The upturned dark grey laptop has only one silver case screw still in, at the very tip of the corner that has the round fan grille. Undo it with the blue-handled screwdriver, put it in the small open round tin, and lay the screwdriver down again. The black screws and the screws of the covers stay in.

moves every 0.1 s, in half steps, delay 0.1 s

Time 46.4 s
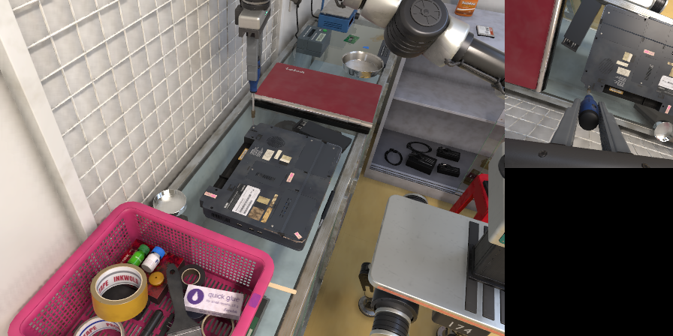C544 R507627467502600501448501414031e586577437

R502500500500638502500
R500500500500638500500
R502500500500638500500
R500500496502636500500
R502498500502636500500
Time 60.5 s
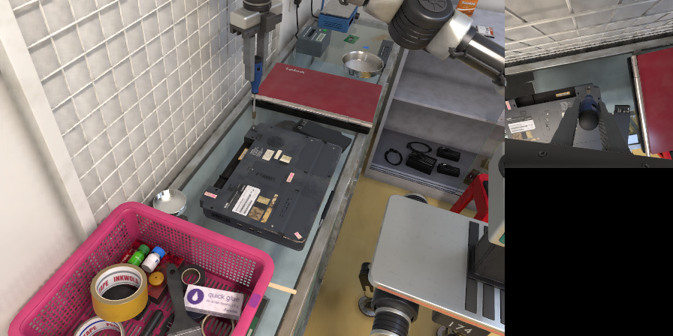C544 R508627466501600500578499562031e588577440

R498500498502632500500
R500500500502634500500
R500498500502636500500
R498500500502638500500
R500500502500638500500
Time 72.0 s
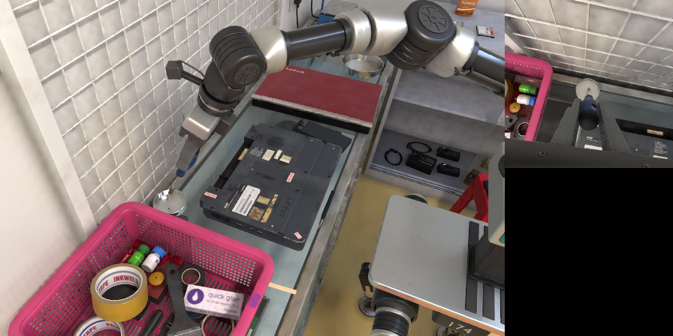C544 R472637395463592514536500593031e580575419

R523500488
hold
hold
hold
hold
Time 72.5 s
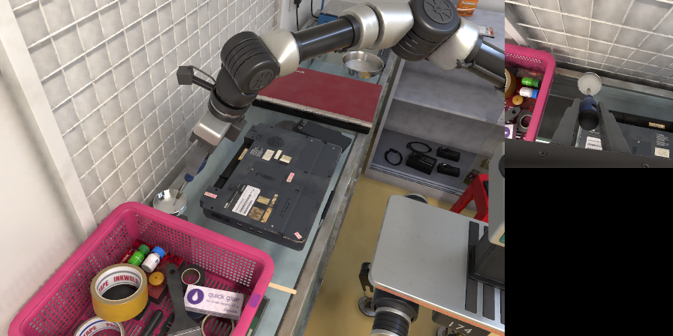C544 R476638393463592514536500593031e582573421

hold
hold
hold
hold
R509498495
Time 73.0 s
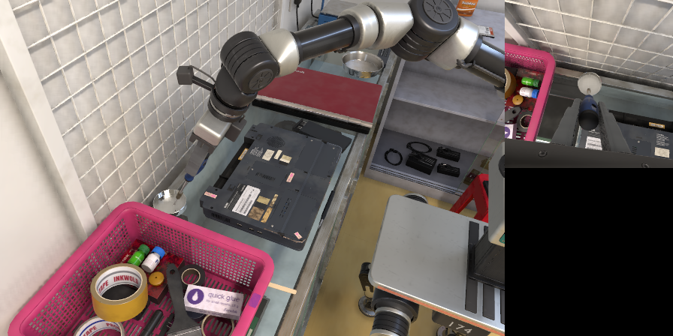C544 R476638393463592514536500593031e582573421

R517498490
R524496484
R526496484
R528496483
R528498485
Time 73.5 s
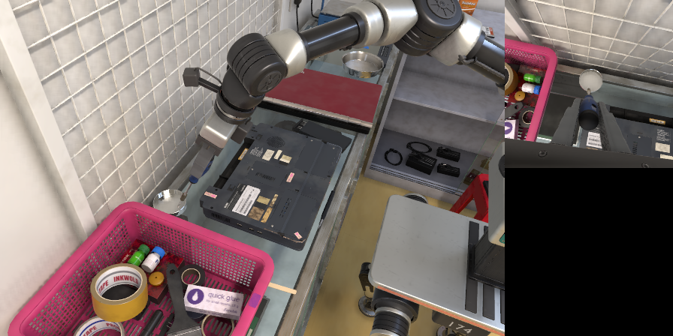C544 R479637391463592514536500593031e584570423

R528498485
R526496484
R517498488
hold
hold
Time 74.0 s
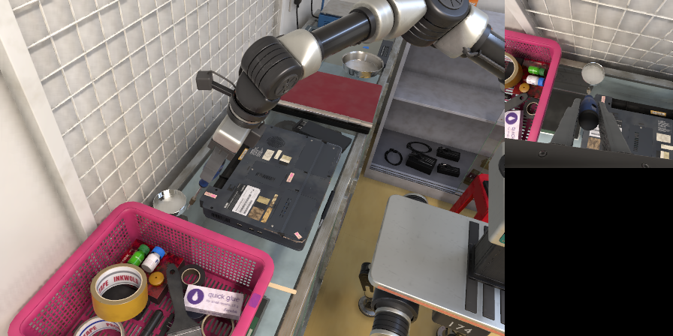C544 R485637388463592514535500593031e585567424

hold
hold
hold
R500476500e500498500
R500458498502502502500
R501458490511508511500
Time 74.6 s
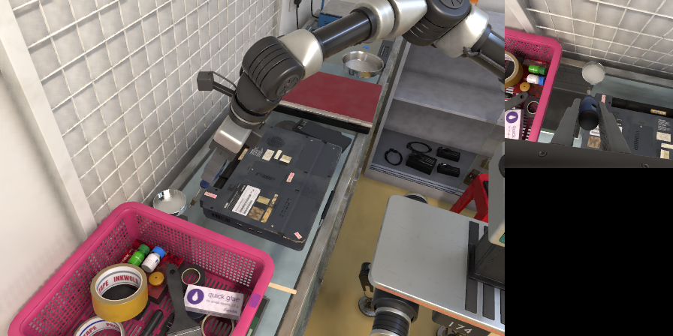C544 R485635388463592514536500593031e585566424

R504480478524514522500
R518512460541518534500
R535536449552518543500e494472415
R553548445556516549500e491484407
R567554448553512555500e483502402
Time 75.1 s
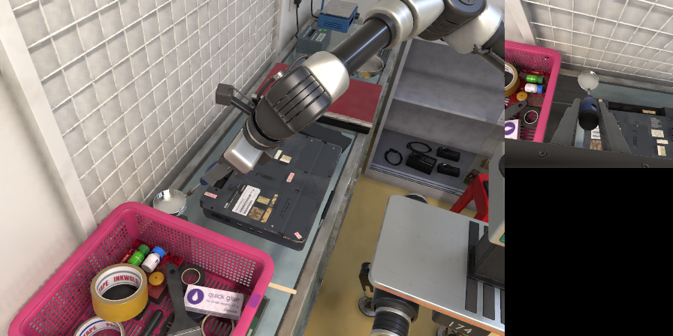C544 R489636380446572543548485586031e586560411

R573558451544506560500e479520404
R575562453534498562500e472540409
R569570450520490560500e469560421
R563578446509484557500e467576429
R556584443499480548500e470584433
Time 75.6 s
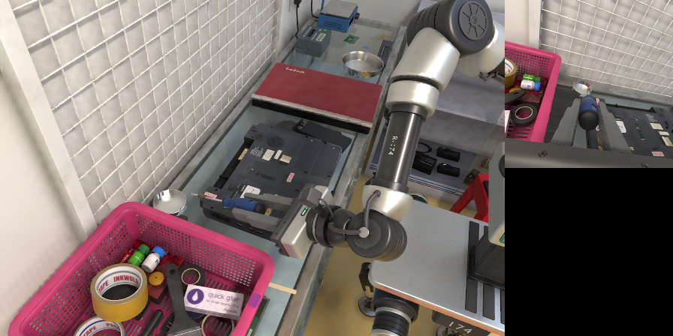C544 R503648371424535555554486583031e580568393

R549590446496478542500e480576418
R529586452499484534500e492572399
R508576463503490528500e501574388
R493562471508496523500e508572394
R488552481508498519500e513564409
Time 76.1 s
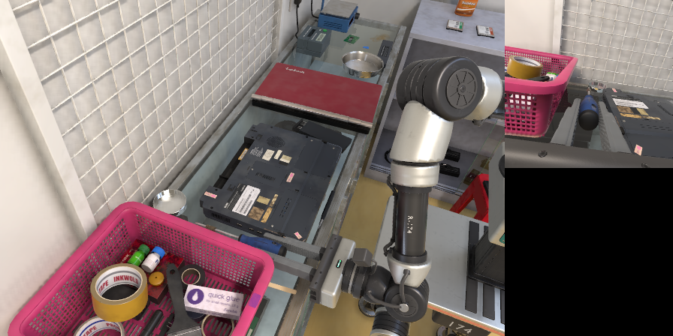C544 R510666361412511545546499589031e578585373

R491542485507500515500e513554431
R495534491505500511500e511542451
hold
hold
hold
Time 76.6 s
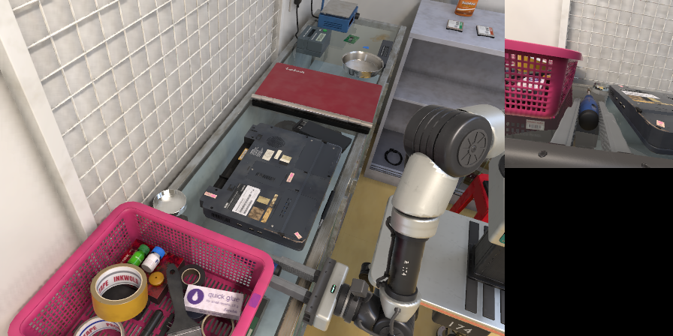C544 R508674359411501545545499589031e580593363

hold
R500500500500500500511
hold
hold
hold
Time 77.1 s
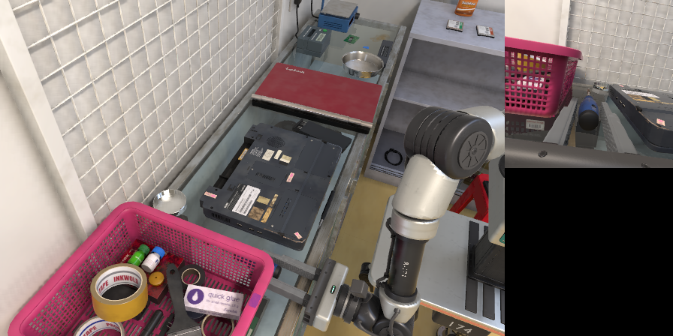C544 R508674359411501545545500589042e580593363

R511500495e505498488
R529500487e515490469
R549498474e522486456
R563496468e530488443
R569494466498500498500e531476449
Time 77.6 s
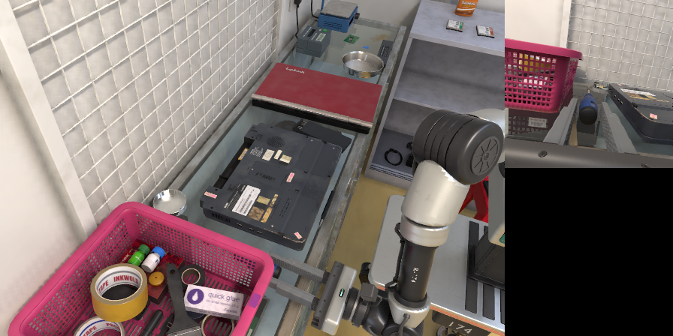C544 R515673355411501545545500589042e583591357

R573484469495500491500e532456459
R571472477492500483540e530424481
R566460486487502473540
R557450495483502466540
R548442503481502462540
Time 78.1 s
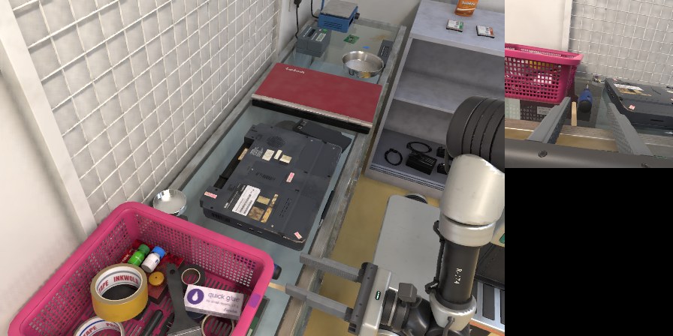C544 R529667351412516544545500589085e589575354

R540438506480500462540
R533436509480500462523
R527440509483500466500
R521450508487502471500
R516466504492502481500
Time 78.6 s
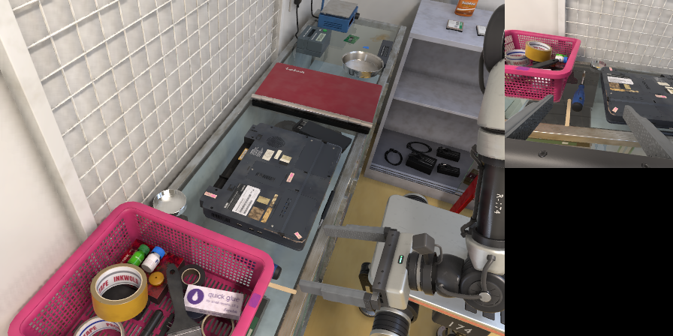C544 R536655352420544540545500590128e597549370

R508482503495500489500
hold
hold
hold
hold
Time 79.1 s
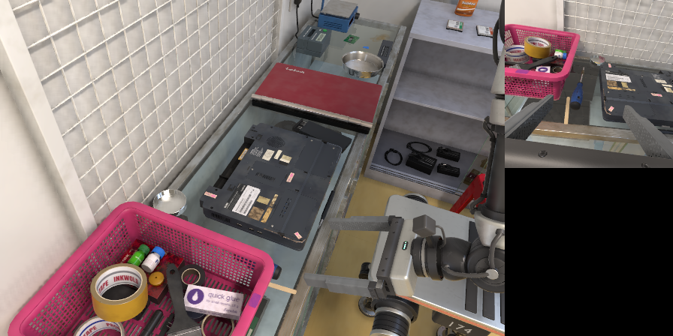C544 R537652353422549539545500590128e599545373

hold
hold
hold
hold
hold
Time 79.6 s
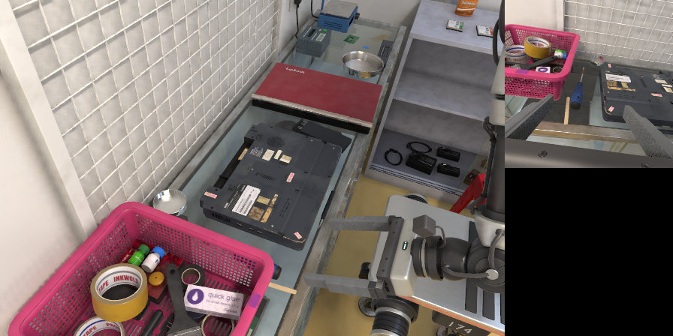C544 R537652353422548539545500590128e599545373

hold
hold
hold
hold
hold
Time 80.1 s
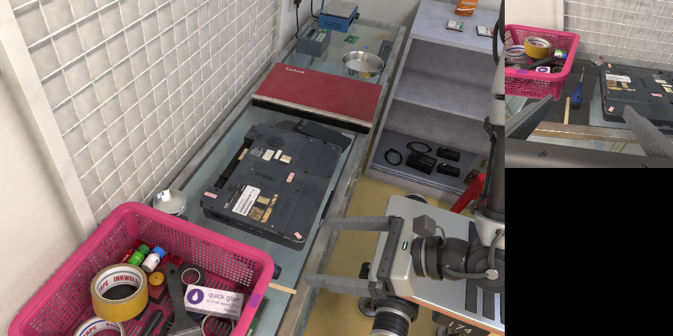C544 R537652353422548539545500590128e599545373

done
